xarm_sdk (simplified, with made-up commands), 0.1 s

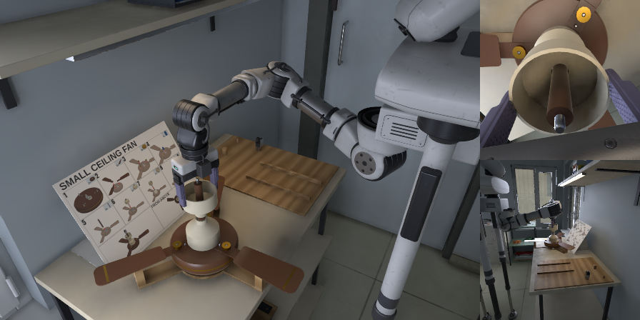R 607 279 1035, 0 0 -100, -27 -96 0, 90. Base. Camera 102 836 1624, 46 -69 -55, -84 -54 -2
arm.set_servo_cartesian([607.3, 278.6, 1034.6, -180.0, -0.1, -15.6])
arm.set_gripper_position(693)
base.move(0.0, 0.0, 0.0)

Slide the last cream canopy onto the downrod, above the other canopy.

arm.set_servo_cartesian([607.3, 278.6, 1022.6, -179.9, -0.1, -15.7])
arm.set_gripper_position(616)
